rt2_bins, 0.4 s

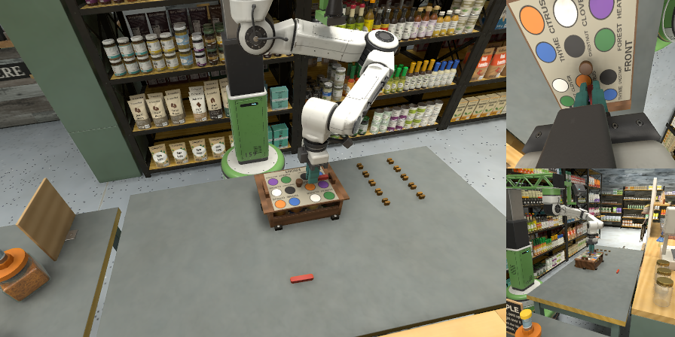R 636 99 103, 0 0 -100, -100 1 0, 11. Base. Camera 1214 -148 689, -75 9 -66, 17 98 -7

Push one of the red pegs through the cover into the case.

0 128 128 126 128 128 128 255 128 128 128
